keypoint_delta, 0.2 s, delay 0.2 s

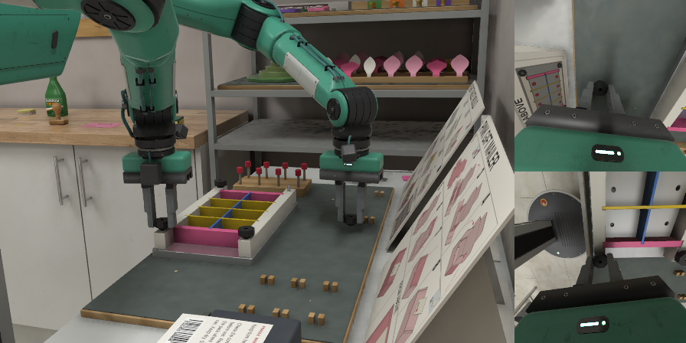R -182 333 961, 0 100 0, 99 0 -16, 26. L 166 364 1037, 0 100 0, -92 0 38, 26. Base. Camera 1231, -1 25 97, 100 4 0

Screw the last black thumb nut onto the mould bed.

R500503500526499495475499503 L492452511522501484477501515 B500500500
